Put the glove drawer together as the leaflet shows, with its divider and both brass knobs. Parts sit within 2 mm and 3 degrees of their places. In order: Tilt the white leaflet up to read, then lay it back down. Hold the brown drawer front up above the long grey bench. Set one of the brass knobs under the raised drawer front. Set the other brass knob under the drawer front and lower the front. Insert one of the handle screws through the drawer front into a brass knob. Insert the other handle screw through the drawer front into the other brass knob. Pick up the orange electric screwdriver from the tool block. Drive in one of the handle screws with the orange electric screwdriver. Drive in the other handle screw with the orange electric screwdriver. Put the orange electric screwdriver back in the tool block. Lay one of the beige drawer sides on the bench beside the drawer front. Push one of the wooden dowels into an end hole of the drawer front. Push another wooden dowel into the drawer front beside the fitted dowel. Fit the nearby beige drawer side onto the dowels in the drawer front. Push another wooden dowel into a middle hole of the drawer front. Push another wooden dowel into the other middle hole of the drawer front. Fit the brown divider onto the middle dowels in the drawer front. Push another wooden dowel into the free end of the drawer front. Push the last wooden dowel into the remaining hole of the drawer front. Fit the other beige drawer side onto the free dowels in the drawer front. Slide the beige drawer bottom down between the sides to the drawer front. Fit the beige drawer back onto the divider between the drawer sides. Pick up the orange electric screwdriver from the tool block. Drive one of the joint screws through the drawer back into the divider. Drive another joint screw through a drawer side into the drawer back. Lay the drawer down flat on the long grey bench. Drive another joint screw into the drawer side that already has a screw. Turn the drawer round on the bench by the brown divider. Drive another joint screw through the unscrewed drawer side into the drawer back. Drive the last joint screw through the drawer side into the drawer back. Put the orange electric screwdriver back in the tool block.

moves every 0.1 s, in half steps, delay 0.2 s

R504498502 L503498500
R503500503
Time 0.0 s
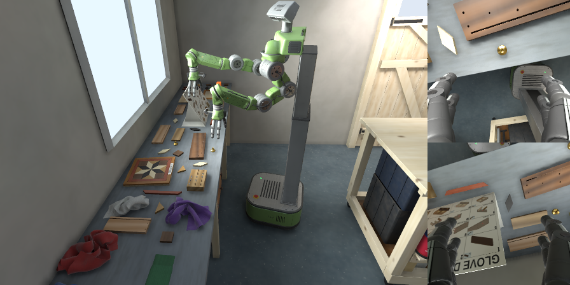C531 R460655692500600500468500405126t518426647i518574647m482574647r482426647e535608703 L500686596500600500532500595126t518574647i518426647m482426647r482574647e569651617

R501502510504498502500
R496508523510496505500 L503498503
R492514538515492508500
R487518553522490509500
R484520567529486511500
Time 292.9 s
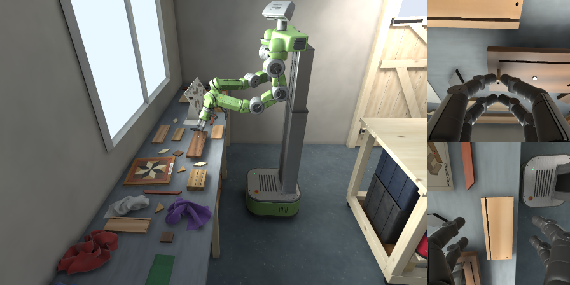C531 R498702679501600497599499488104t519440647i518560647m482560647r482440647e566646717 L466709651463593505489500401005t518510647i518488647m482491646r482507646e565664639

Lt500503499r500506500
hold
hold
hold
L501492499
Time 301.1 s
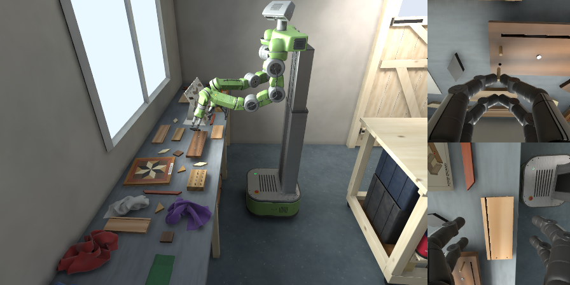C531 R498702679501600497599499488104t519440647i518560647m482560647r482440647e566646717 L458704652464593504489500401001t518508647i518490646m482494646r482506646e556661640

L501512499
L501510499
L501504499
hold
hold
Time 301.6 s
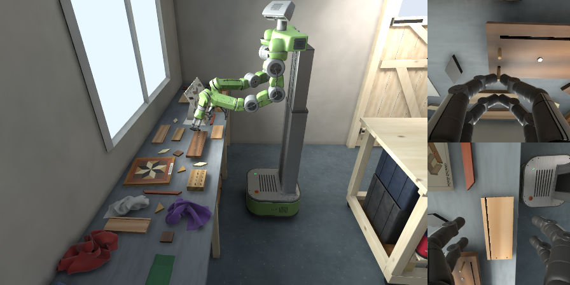C531 R498702679501600497599499488104t519440647i518560647m482560647r482440647e566646717 L458707652464593504489500401001t518508647i518490646m482494646r482506646e556661640

L503500500
L501502501
L501506501
L501506501
hold
L503500500
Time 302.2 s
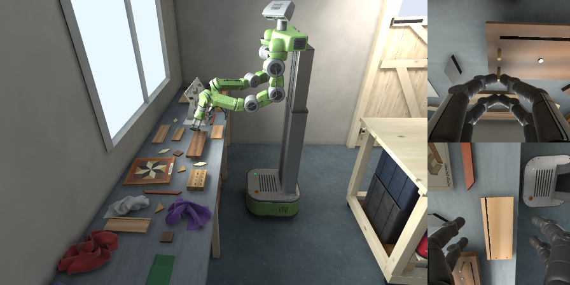C531 R498702679501600497599499488104t519440647i518560647m482560647r482440647e566646717 L457708652464593504489500401001t518508647i518490646m482494646r482506646e556661640

hold
hold
L503504500
L503508500
hold
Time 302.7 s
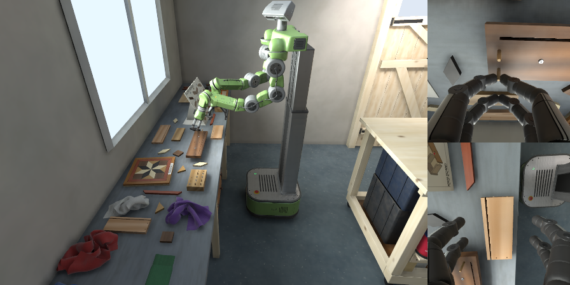C531 R498702679501600497599499488104t519440647i518560647m482560647r482440647e566646717 L458708652464593504489500401001t518508647i518490646m482494646r482506646e556662640

hold
hold
L501498501
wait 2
L503500500
R504494510 Lt500497499i500504499m500503499r500497499
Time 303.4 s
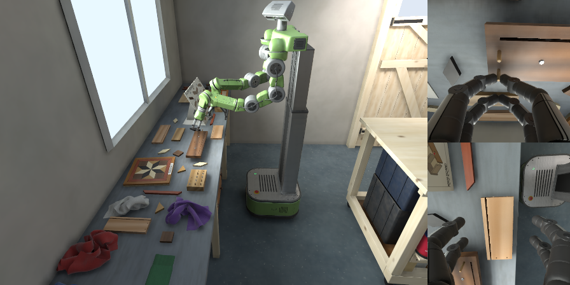C531 R498702679501600497599499488104t519440647i518560647m482560647r482440647e566646717 L457709652464593504489500401001t518508647i518490646m482494646r482506646e556662640

R506484530 Lt500499500i500501500m500501500r500499500
R510478554500498503500 Lt500501500i500499500m500499500r500501500
R512482580e530518535 Lt500502500i500499500m500498500r500502500e499498501
R514488597500500503500 L503490503t500503500i500498500m500498500r500502500
R511492608 L506466503500504500500t500503500i500498500m500497500r500503500
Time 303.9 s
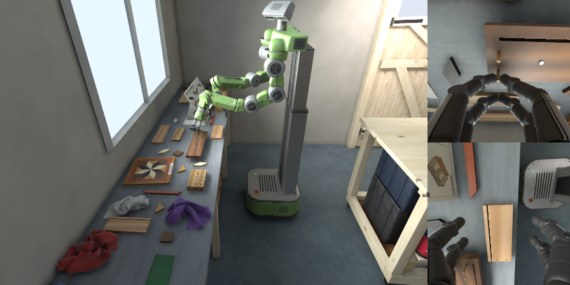C531 R499699687499600497599500489104t519440647i518560647m482560647r482440647e568646720 L458709651464593504489500401004t518509647i518489647m482493646r482507647e556662640

R509496609 L513448507499512499500t500507500i500493500m500492500r500508500
R505506596501500499500 L526452514496526493500t500511500i500488500m500487500r500513500
R503514579502500496500 L542462521493540490500t500515499i500484499m500483500r500517500
R501518559 L552470526491552487500t500517499i500482499m500481500r500519500
R502516540 L559480527489558486500t500517500i500481500m500481500r500519500
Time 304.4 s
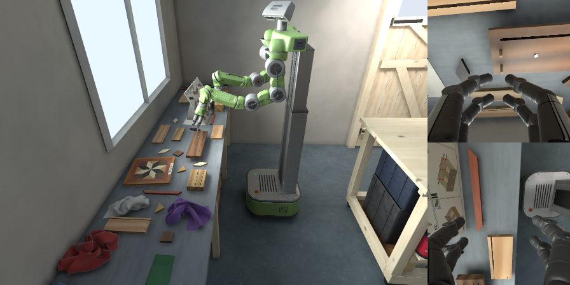C531 R501699713499600496599501489104t519440647i518560647m482560647r482440647e576649730 L461700654467594507476499403023t518519647i518480647m482483646r482518646e557659640

R501508518 L560488529489560486500t500517500i500481500m500481500r500519500
L560494529486560485500t500517500i500481500m500481500r500519500
L561496530486562485500t500518500i500482500m500481500r500519500
L561498530486562485500t500514500i500487500m500485500r500515500
R503500500 L561502530486560485500
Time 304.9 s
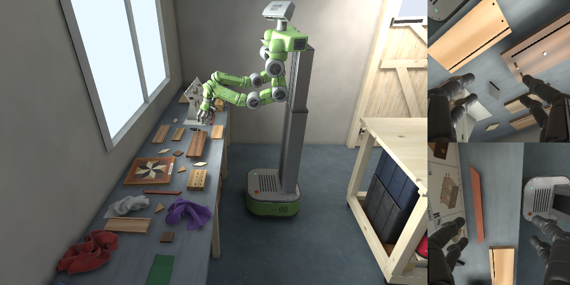C531 R501701720500600497599499489104t519440647i518560647m482560647r482440647e576651732 L476696661483598509431495428079t518547647i518452647m482454647r482546647e560656641

L558508530488558487500
Re493516498 L556516527489556488500
Re494516500 L550520524490550490500e508500506
L540518520493538493500
L528514512496526496500
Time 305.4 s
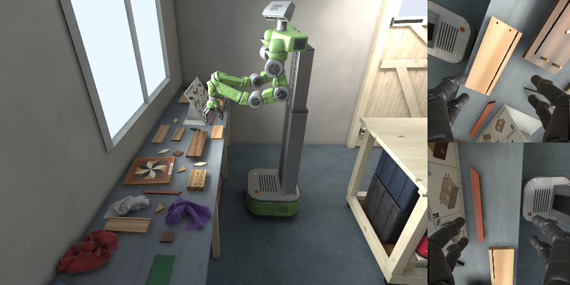C531 R501701720500600497599499489104t519440647i518560647m482560647r482440647e576651732 L492699668497600503404498473100t518558647i518442647m482442647r482558647e564656644

L514508506497512497500
hold
hold
hold
hold
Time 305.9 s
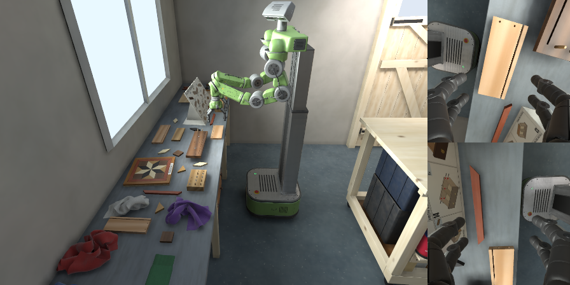C531 R501701720500600497599499489104t519440647i518560647m482560647r482440647e576653732 L496701670501600500401501488100t518558647i518442647m482442647r482558647e566656645

B502502500
B510509499
B521520497
B528526496
B526525496
B516515498
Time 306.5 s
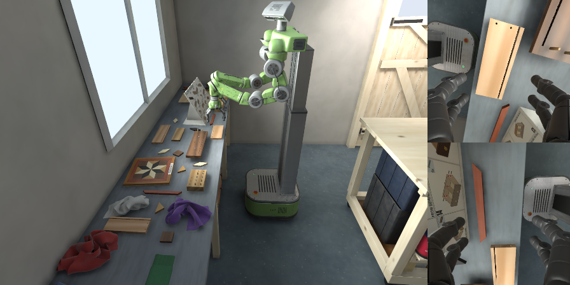C531 R498701718500600496599500488104t519440647i518560647m482560647r482440647e572653729 L493700669500600500401500488100t518558647i518442647m482442647r482558647e562656642

hold
hold
hold
hold
L493504493500500500500
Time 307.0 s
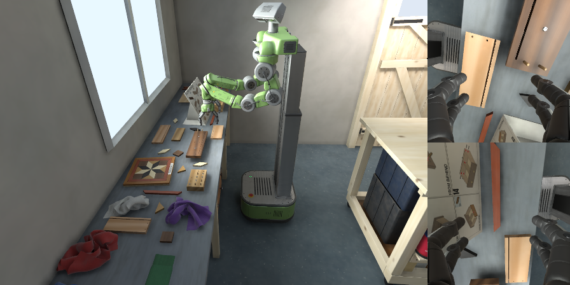C531 R488701711501600497599499488104t519440647i518560647m482560647r482440647e565653723 L483701661501600501401501489100t518558647i518442647m482442647r482558647e554656636

hold
hold
hold
hold
hold
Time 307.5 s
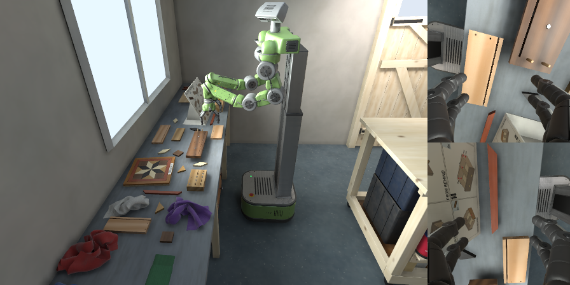C531 R489702711501600497599499488104t519440647i518560647m482560647r482440647e564653723 L483702662501600500401501489100t518558647i518442647m482442647r482558647e554656636

L514484515500506500500
L523476528500510500500
L538484544501516501500
L551502554501522501500
L552516555500522500500
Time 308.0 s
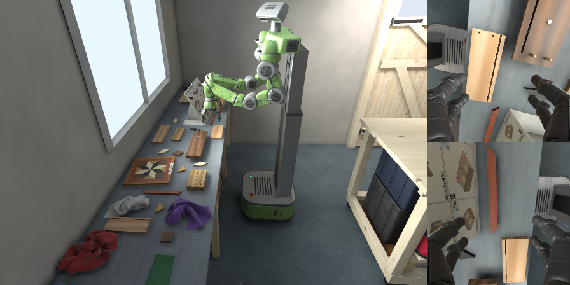C531 R490701712500600497599499488104t519440647i518560647m482560647r482440647e565653723 L486698665500600500400500493100t518558647i518442647m482442647r482558647e555655636

L545526548499518499500
L533530535500512500500
L521528522500508500500
L511518509
L504506502501502499500
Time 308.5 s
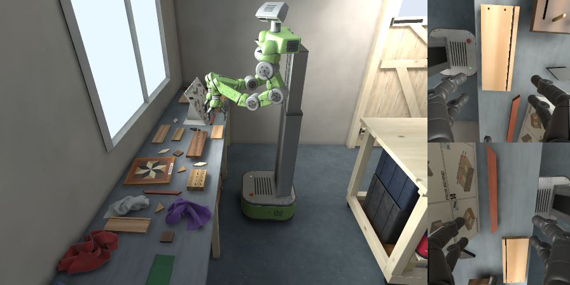C531 R490701712500600497599499488104t519440647i518560647m482560647r482440647e565653723 L497703677499600500400499509100t518558647i518442647m482442647r482558647e561658637

hold
hold
hold
hold
hold
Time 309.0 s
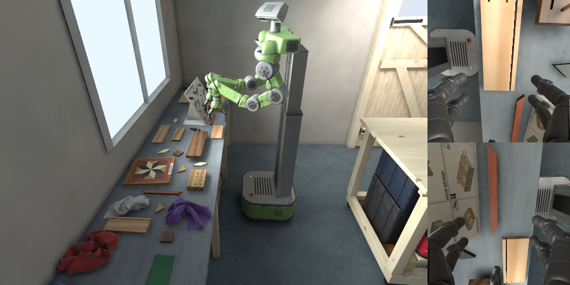C531 R489701712500600497599499488104t519440647i518560647m482560647r482440647e564653723 L498705679500600500401500511100t518558647i518442647m482442647r482558647e561659637

L500500497
hold
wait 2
L501528501
L500558500e503518497
L500570500
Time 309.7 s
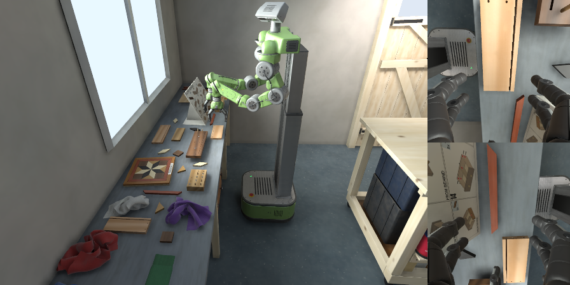C531 R489701712500600497599499488104t519440647i518560647m482560647r482440647e564653723 L498705678500600500401500511100t518558647i518442647m482442647r482558647e561659637

L500564500
L503556500
L503544500
L501522499
L501508499
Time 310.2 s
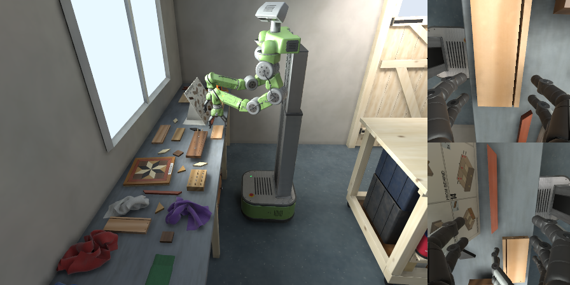C531 R489701712500600497599499488104t519440647i518560647m482560647r482440647e564653723 L498721679500600500401500511100t518558647i518442647m482442647r482558647e562664637

hold
L503498500
Rt500504500i500498500m500499500r500502500 Lt500495500i500502500m500502500r500498500
Rt500509500i500492500m500493500r500508500 Lt500489500i500508500m500508500r500492500
Rt500512500i500488500m500489500r500511500 Lt500487500i500511500m500511500r500489500
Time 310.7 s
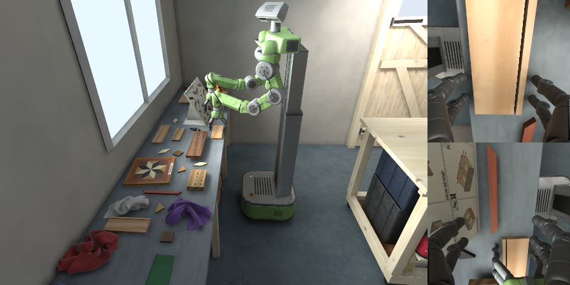C531 R489701712500600497599499488103t519440647i518560647m482560647r482440647e565653723 L498724678500600500401500511100t518558647i518442647m482442647r482558647e563666636

Ri500488500m500489500r500511500 Lt500492500i500511500m500511500r500489500
Rt500505500i500488500m500489500r500511500 Lt500496500i500511500m500512500r500489500
Rt500503500i500488500m500489500r500512500 Lt500501501i500510500m500510500r500490500
Rt500504500i500488500m500489500r500512500 Lt500482498i500533494m500533494r500467494
Rt500506500i500488500m500489500r500512500 Lt500464492i500553482m500553482r500446482
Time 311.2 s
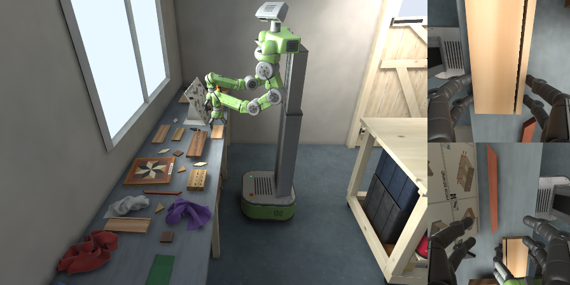C531 R489701712500600497599499488075t519453647i518544647m482546647r482455647e564653723 L498724679500600500401500511077t518546647i518453647m482454647r482546647e563666636

Rt500508500i500488500m500488500r500512500 Lt500459489i500556479m500557478r500440477
Rt500510500i500494500m500488500r500511500
Rt500512500i500495500m500494500r500505500 Lt501461490
Rt500512500i500496500m500495500r500504500 Li500556479
Rt500504499i500491498m500491498r500508498
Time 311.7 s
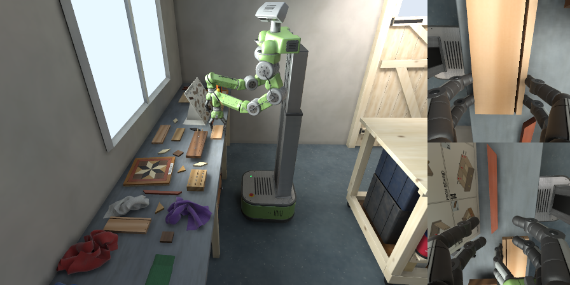C531 R489701712500600497599499488049t519464647i518529647m482529647r482472647e564653723 L498724679500600500401500511073t518545647i518456646m482456646r482545647e563666636

Rt500515495i500473490m500473490r500527490
Rt500501500i500498500m500498500r500502500 L501496499
Rt500513497i500488496m500488496r500512496 L501478499
Rt500496502i500514504m500514504r500486504 L501456499
Rt500496502i500511503r500489503 L501434499500496500500
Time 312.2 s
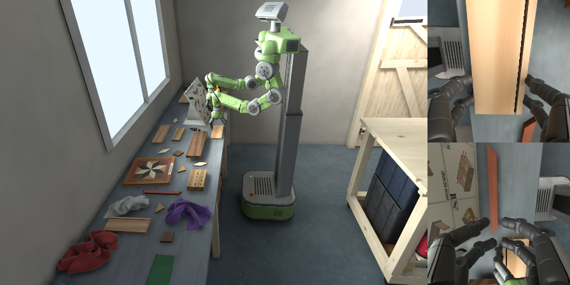C531 R489701712500600497599499488020t519478645i518514643m482514644r482486644e565653723 L498724678500600500401500511073t519545647i518456646m482456646r482545647e563666636

L499420496503492497500
L490424490507476490500
L482438481512460481500
L480448475516452476500
L478452474516448476500
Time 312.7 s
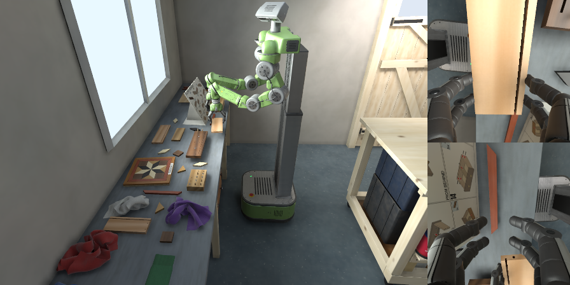C531 R490701712500600497599499488033t519475647i518525647m482524646r482476647e565653723 L497707677504600505400504499073t519545647i518456646m482456646r482545647e561659637

L477456472519448477500e469476491
L477460472521448475500e468486486
L475466474521448475500e469492485
L471466475521450475500e471488484
L471472475523450475500e472492479
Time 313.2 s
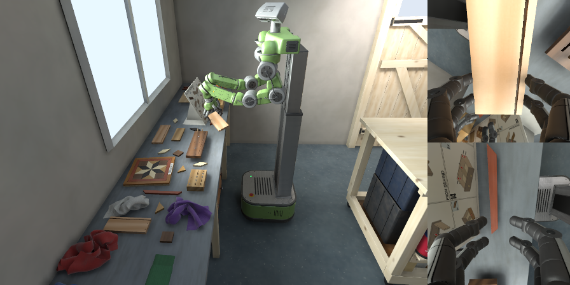C531 R489701712500600497599499488034t519475647i518525647m482525646r482475647e565653723 L491695671518594528414529458073t519545647i518456646m482456646r482545647e553651634

R500494497499502501500 L470474474525450474500e477494478
R492476480493508504500e500500500 L471478475525452474500e481492477
R481452460484516509500e490498495 L471478475526452475500e485492475
R472430438478524515500e485496492 L471480475528452477500e492496474
R468416425473530518500e485490492 L471482472528452477500e497502476
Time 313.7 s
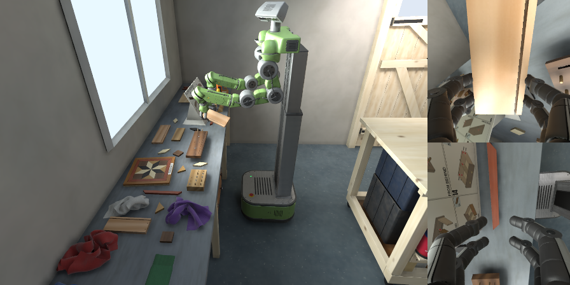C531 R488698709498600494599501484034t519475647i518525647m482525646r482475647e564653723 L483688665520580556449557436073t519545647i518456646m482456646r482545647e547648629

R464406418470534517500e482490490 L471482472529452478500e499502476
R463402417468536519500e481488488 L471482472530452477500
R463402414467534520500e482488487 L471484472530454477500
R463402414465534519500e478494482 L468484472532454478500e503504489
R463402417467534517500 L466486472532454478500
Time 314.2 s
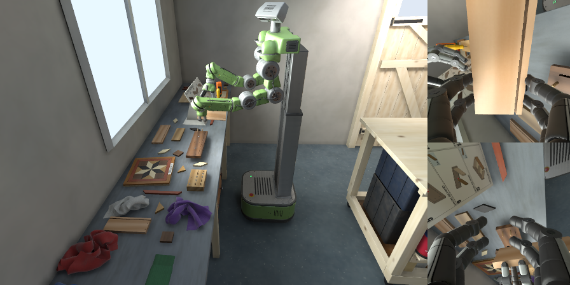C531 R478675688478594473589508455034t519475647i518525647m482525646r482475647e561650720 L474684659505559581492581441073t519545647i518456646m482456646r482545647e547648623

R464402418467534517500 L466486472532454478500
R467406421468532519500 L464486471533454477500
R471414428471528516500e478496471 L461486470535454476500e509506495
R478430441477522513500 L459488468535456476500
R484450460481518509500 L456490467538458476500
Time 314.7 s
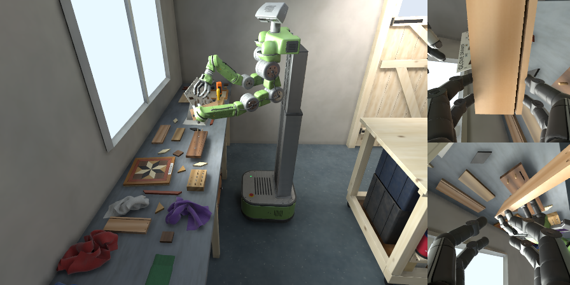C531 R467650666454578458570504429034t519475647i518525647m482525646r482475647e555647715 L463679651478535591529592472073t519545647i518456646m482456646r482545647e550650619

R492474480 L451490469540460476500
R499490496 L450492470540462476500
L450492470539466477500
L454492472537468479500
L462492478532474481500
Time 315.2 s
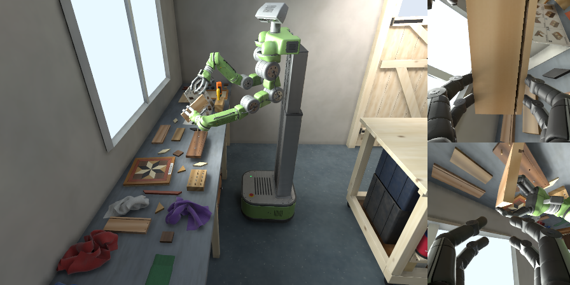C531 R464641658446571456563500422034t519475647i518525647m482525646r482475647e552646710 L449677642451511587551584518073t519545647i518456646m482456646r482545647e550652617

L474494484523482487500
L486494494513490493500t499461490i501556479m501556479r501442478
L497496500i501556479m501556479r501442478
L503498503i501556479m501556479r501442478
Li501556479m501556479r501442478
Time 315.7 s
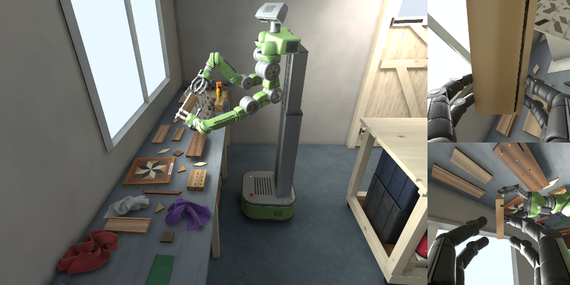C531 R464641658446571456563500422034t519475647i518525647m482525646r482475647e552646710 L441676637438500578556570544073t518545647i518456646m482456646r482545647e549654616

Li501556479m501556479r501442478
Li501556479m501556479r501442478
L503496503i501556479m501556479r501442478
L504496504i501556479m501556479r501442478
Li501556479m501556478r501442477
Li501556479m501556478r501442477
Li501556479m501556479r501442478
hold
R497510497499500501500e506498503 Le496488498
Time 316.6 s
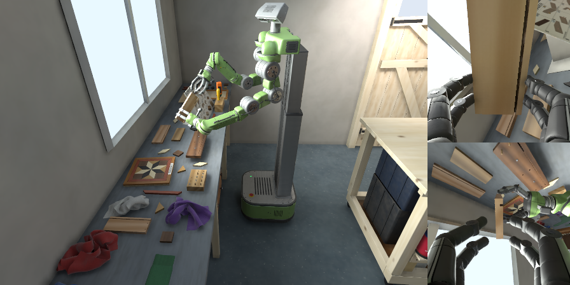C531 R464642658446571456563500422034t519475647i518525647m482525646r482475647e552646710 L441675638438501578556571544073t518545647i518456646m482456646r482545647e549654617

R488528487499502501500
R475546477500502503500
R463556469
R456556465
R456556465
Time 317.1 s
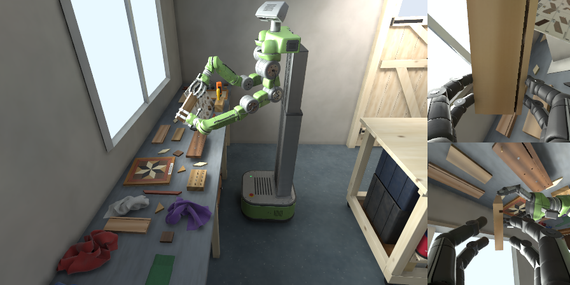C531 R460649655445571456562500422034t519475647i518525647m482525646r482475647e553647710 L441675638438501578556571544073t518545647i518456646m482456646r482545647e549652616

R461548470
R471538478
R481526485 L503496503
R488518490
R493510493
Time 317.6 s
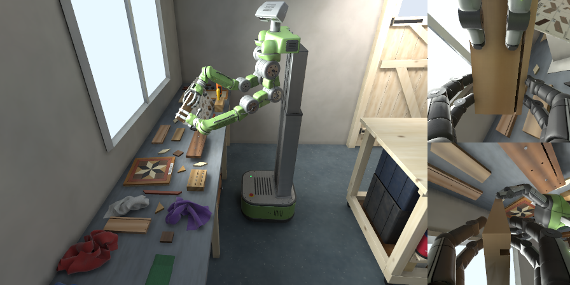C531 R449662647445571456562500422034t519475647i518525647m482525646r482475647e547650706 L441675637438501578556571544073t518545647i518456646m482456646r482545647e549653616

R497504497
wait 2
Rt500503500i500497500m500498500r500503500
Rt500505500i500495500m500496500r500505500
Rt500505500i500495500m500496500r500505500
Rt500505500i500495500m500496500r500505500
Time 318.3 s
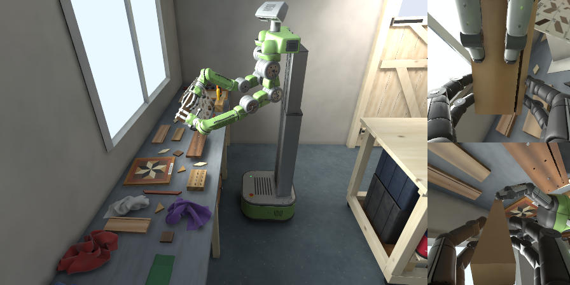C531 R448663645444570456562500422031t519477647i518524647m482524646r482476647e546650705 L441676637438501578556571544073t517545647i518456646m482456646r482545647e549653616

Rt500505500i500495500m500496500r500505500
Rt500505500i500495500m500496500r500505500
Rt500505500i500495500m500496500r500505500
Rt500505500i500495500m500496500r500505500
Rt500505500i500495500m500496500r500505500
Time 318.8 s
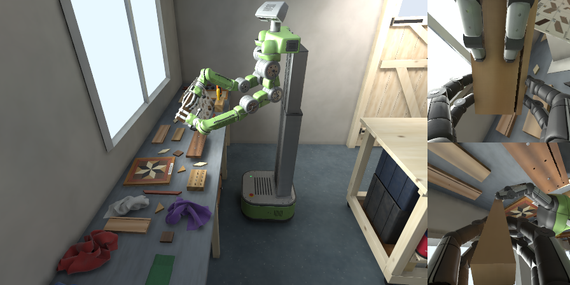C531 R448663645444570456562500422015t519485647i518516647m482518646r482484647e546650705 L441676637438501578556571544073t517545647i518456646m482456646r482545647e549653616

Rt500500499i500499500m500496501r500502500
Rm500496500r500500499
Rt500510496i500487495m500490496r500512495
Rt500525488i500468482m500471483r500532482
Rt500536478i500454465m500456467r500547465
Rt500538473i500450458m500453460r500550458
Rt500537474m500453461r500548460
Rt499535476i500451461m500454463r500547462
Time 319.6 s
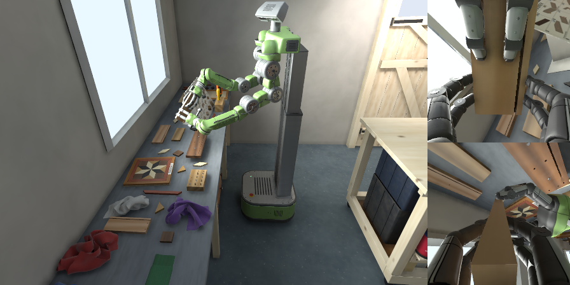C531 R448663645444570456562501422007t518490646i518512646m482512646r482489646e546650705 L441675637438501578556571544073t517545647i518456646m482456646r482545647e549653616

Ri500452462m500455464r500546463
hold
Rt500534477i500453463m500456465r500545464
hold
Rt500534478i500453464m500456466r500545465 Lt501471495i500544488m500545488r500454487
Lt500490500i500516499m500516499r500483499
Lt500501500i500500501m500500501r500500501
Lt500501500i500499500m500499500r500501500
Lt500501500i500499500m500499500r500501500
Rt500533478i500454464r500544466 Lt500501500i500498500m500498500r500501500
L503498503t500504500i500494500m500494500r500504500
Lt500511500i500489500m500489500r500511500
Lt501512500i500488500m500488500r500513500
Lt501507500r500508500
Lr500502499
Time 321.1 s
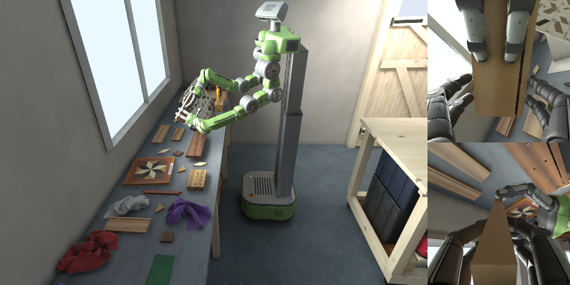C531 R448664645444570456562500422007t519489646i518512646m482512646r482489646e546650705 L441675638438500578556571544089t518553647i518448647m482448647r482553647e549653616

hold
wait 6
L504498499
L512498489
L522498477
L534498466
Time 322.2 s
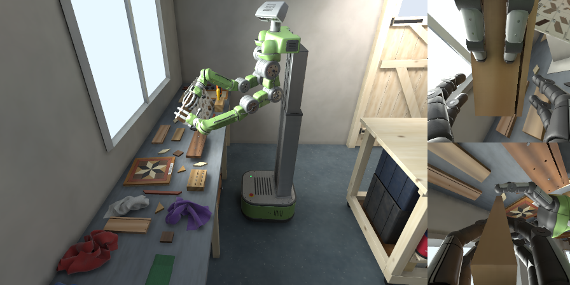C531 R448664645444570456562500422007t519489646i518512646m482512646r482489646e546650705 L441675637438501578556571544103t519560647i518441647m482440647r482560646e549653616

L538498459
L537498460
L531498468
L517496484
hold
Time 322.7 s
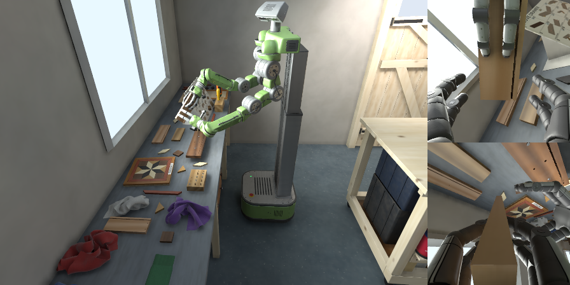C531 R448664645444570456562500422007t519489646i518512646m482512646r482489646e546650705 L449675628438501578556571544103t519560647i518440647m482440647r482560646e553653615

L503498503500500500500
Rm500455465r500545466
hold
hold
hold
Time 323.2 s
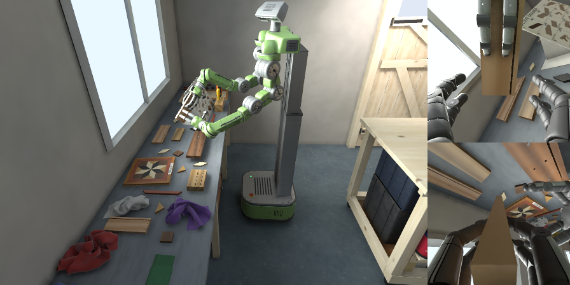C531 R448664645444570456562500422007t519489646i518512646m482512646r482489646e546650705 L451675626438501578556571544103t519560647i518440647m482440647r482560646e554653614

R510502505502508490500 L506504492489500491500t500494499i500504499m500504499r500494500
R517506506503518480500 L508512482477502481500t500488499i500510499m500510499r500488500
R525508506508528471500 L511518471463502472500t500489500i500511500m500511500r500487501e502488496
R532512505511532465500 L514522465456500465500t500492500i500512500m500512500r500487500e500496497
R534514507511536462500 L515524464450500462500i500513500m500513500r500488500e496500498
R535516508511538459500 L515524464449500460500t500496500i500512500m500512500r500488500e487498498
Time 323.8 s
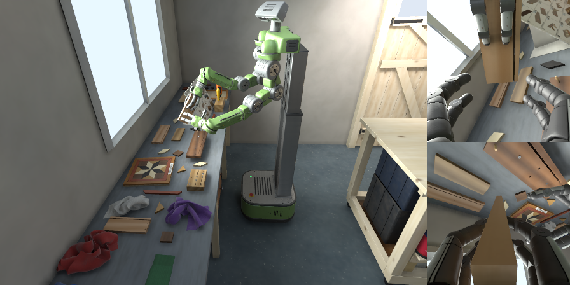C531 R451666646451580467550495413007t519489646i518512646m482512646r482489646e545647703 L452679621440524576566568530082t519549646i518450647m482450647r482548647e554651614

R534516510513538458500e484462483 L514524465449500460500t500495500i500505500m500505500r500495500e477494496
R534514510513538458500e481476482 L512524466449500460500t500492500i500505500m500505500r500495500e470486498
R534518510513540458500 L509524469450500459500t500491500i500504500m500504500
R532514511513540458500 L509524469450500459500t500496500i500508499m500508499r500492499
R532518511511536462500 L510528466449500460500t500483497i500528493m500528493r500473493
